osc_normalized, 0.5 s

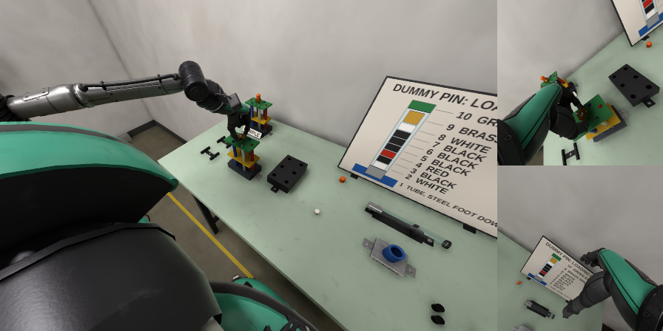R 564 -88 1314, 0 0 -100, 100 0 0, 96, tips 15 -12 123, 21 106 124, 4 106 125, -13 107 122, -28 104 102. L 417 356 1014, 1 -1 -100, -100 5 -1, 13, tips 15 -27 124, 15 -66 125, 7 -45 69, -10 -40 63, -22 -41 56. Base. Head 39 43. Camera 101 52 1337, 51 45 -73, 62 -78 -5

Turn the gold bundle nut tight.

[0.000, 0.000, 0.000, 0.000, 0.000, 0.000, -1.00, 0.000, 0.000, 0.000, 0.000, 0.000, 0.000, 0.000, 0.000, 0.000, 0.000, 0.000, 0.000, 0.000, 0.000, 0.000, 0.000, 0.000, 0.000, 0.000, 0.000, 0.000, 1.00, -0.027, -0.043, -0.007, 0.028, 0.041, -0.012, 0.000, 0.000, 0.000, 0.000, 0.000, 0.000, 0.000, 0.000, 0.000, 0.000, 0.000, 0.000, 0.000, 0.000]
